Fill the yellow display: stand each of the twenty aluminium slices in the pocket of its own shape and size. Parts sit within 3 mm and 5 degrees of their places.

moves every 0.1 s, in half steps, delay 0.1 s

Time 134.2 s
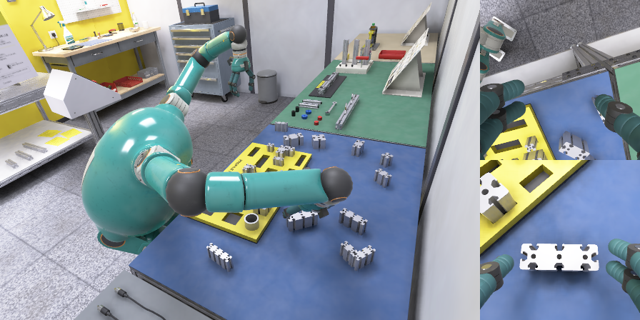C533 R532645400484582556595498530085t500449646i512552647m488551647e468588358 L495611560500600500579500562067t500543645i512459647m488459647e446583608

R501496506490460483500t500504500i500489500m500489500e515508506
R501498506488450481500t500504500i500489500m500488500e517510506
R498496508486448480500t500506500i500489500m500488500e517510506
R498496508486448480500t500508500i500488500m500488500e514512503
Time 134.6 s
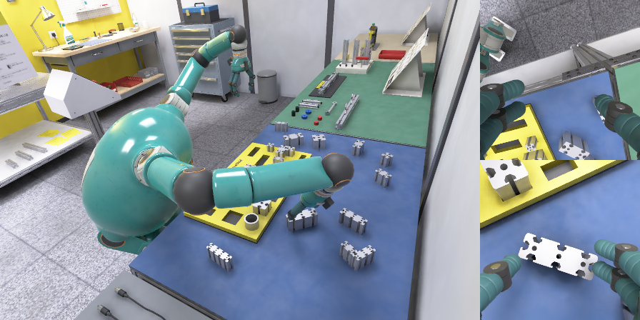C533 R532644401479588543580490559067t500455646i512539647m488538647e471589359 L495611560500600500579500562067t500543645i512459647m488459647e446583608

R499496506488450481500t500508500i500495500m500495500e510510502
R499496506488450481500t500511500i500494500m500495500
R498496508487448478500t500501499i500498499m500498499
R498496508487446478500t500505499i500492499m500493499
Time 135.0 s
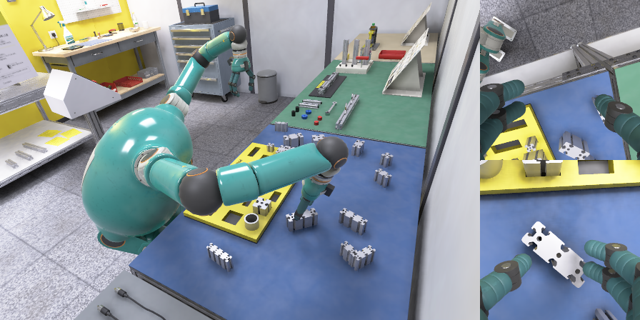C533 R531644402481595524545487588047t500466646i512530647m488529647e473590360 L495611560500600500579500562067t500543645i512459647m488459647e446583608

R498496508486448480500i500499500m500499500
R498498508486450480500t500508499i500496499m500496499
R499496506487448478500t500502500i500501500m500502500
R497496505489448479500t500502500i500498500m500499500
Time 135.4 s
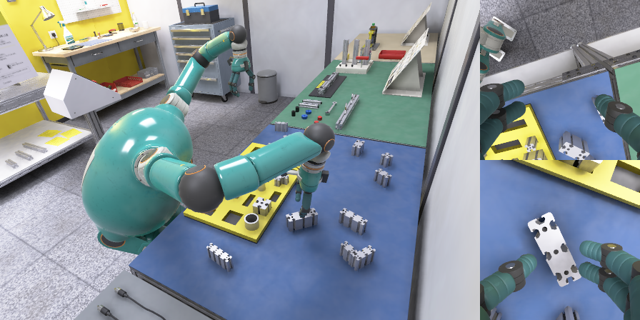C533 R531643403488599510511492599038t500470645i512526646m488525646e473589361 L495611560500600500579500562067t500543645i512459647m488459647e446583608

R497496505490456483500t500501501i500501501m500502501
R497500503491466488500i500501500
R499502504494478492500
R500506502497488495500m500501500
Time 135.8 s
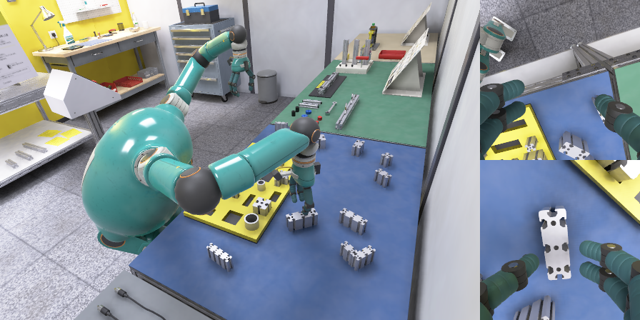C533 R531643403499600500479500598038t500471646i512527647m488527647e471589359 L495611560500600500579500562067t500543645i512459647m488459647e446583608

hold
hold
hold
R499518494
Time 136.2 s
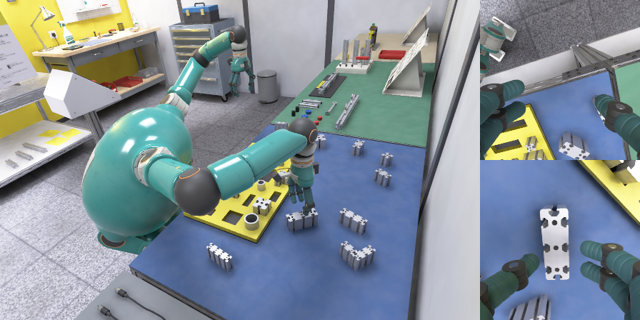C533 R531644404500600500477500597039t500471646i512527646m488527647e471589359 L495611560500600500579500562067t500543645i512459647m488459647e446583608

R500534492500502500500
R499538494
R499534498
R498526500
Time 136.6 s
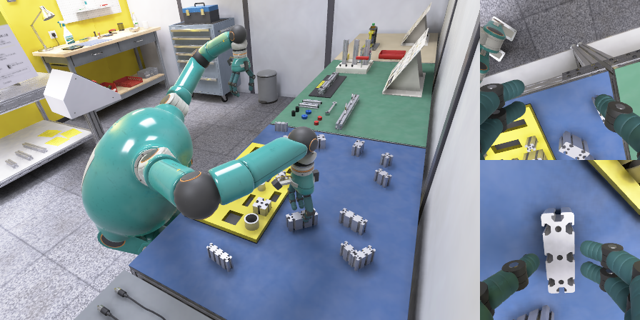C533 R531651402500600499478500597039t500471646i512527646m488528647e471591358 L495611560500600500579500562067t500543645i512459647m488459647e446583608

R500518500
hold
R500504500
hold
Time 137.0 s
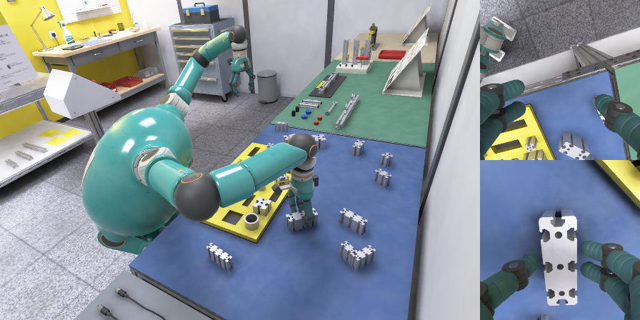C533 R531653402500600500478500598039t500471646i512527646m488528647e471592358 L495611560500600500579500562067t500543645i512459647m488459647e446583608

hold
Rt500505500i500496500m500495500
Ri500490500m500489500
Rt500506500i500494500m500495500
Rt500506500i500495500m500494500
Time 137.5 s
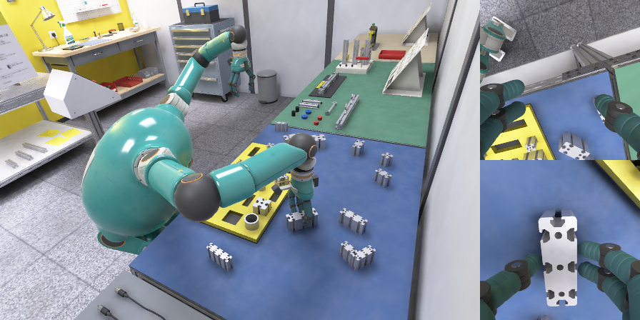C533 R531654402500600500478500597029t500476646i512522647m488521647e471592358 L495611560500600500579500562067t500543645i512459647m488459647e446583608

Rt500503499i500499500m500497499
Rt500508497i500494498m500493498
Rt500514495i500489497m500489496
Rt500515494i500488496m500488495
R500496500t500516494i500488496m500487495
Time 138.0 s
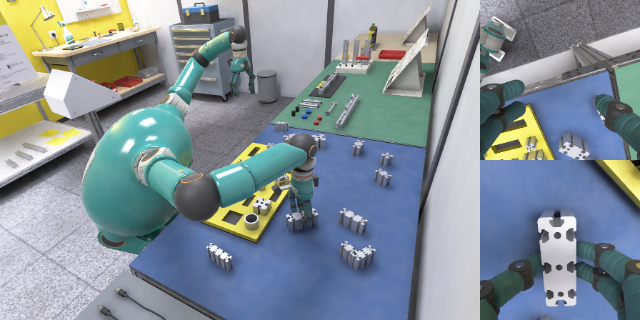C533 R531654402500600500478500597025t500478645i512520646m488520647e471592358 L495611560500600500579500562067t500543645i512459647m488459647e446583608

R500484500m500487496
R499468506500498500500
R494454527500492500500
R488446553500486500500
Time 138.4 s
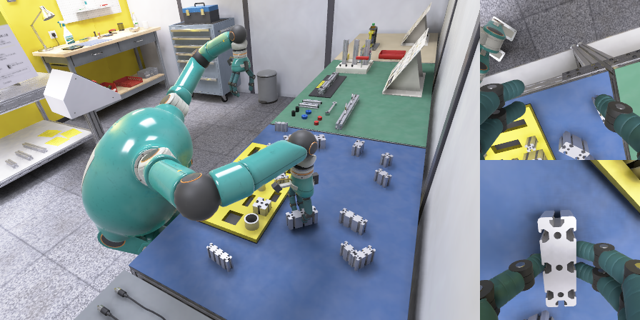C533 R531650403500600500477500597025t500478645i512520646m488520647e471591358 L495611560500600500579500562067t500543645i512459647m488459647e446583608

R479450579500478500500
R473460596500472500500
R470470608500470500500
R470476610502470500500
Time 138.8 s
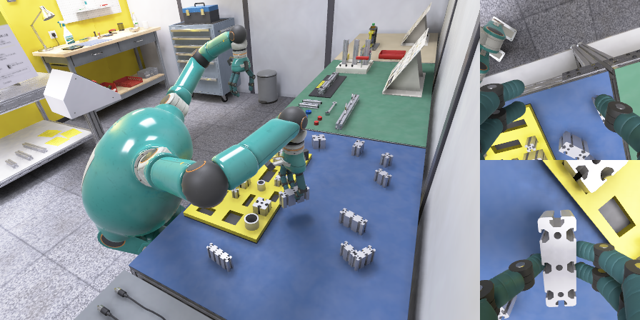C533 R526639421500600499460501592025t500478645i512520646m488520647e478585366 L495611560500600500579500562067t500543645i512459647m488459647e446583608

R470480612502470500500
R470484612502470500500
R470490612500468502500
R470494612500468500500
